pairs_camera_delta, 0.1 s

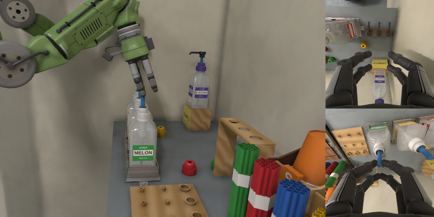R -41 -55 713, 30 91 28, -7 -27 96, 6, tips 18 -11 146, 18 11 146, -18 5 145, -18 -5 145. L -95 -176 1103, 16 94 30, -16 -27 95, 36, tips 18 26 147, 18 -26 146, -18 -26 146, -18 26 146. Base. Camera 1156, 5 -96 -27

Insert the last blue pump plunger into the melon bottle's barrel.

R: position x=+0 y=+9 z=+3 rotation rx=+0.1 ry=+0.0 rz=-0.1 grip=-6 thumb thumb_x=+0 thumb_y=+16 thumb_z=-8 index index_x=+0 index_y=-24 index_z=-13 middle middle_x=+0 middle_y=-22 middle_z=-12 ring ring_x=+0 ring_y=+22 ring_z=-12 | L: position x=+0 y=+0 z=+0 grip=+1 thumb thumb_x=+0 thumb_y=+0 thumb_z=+0 index index_x=+0 index_y=-1 index_z=+0 middle middle_x=+0 middle_y=+0 middle_z=+0 ring ring_x=+0 ring_y=+0 ring_z=+0 | base forward=+0 left=+0 turn_left=+0.0
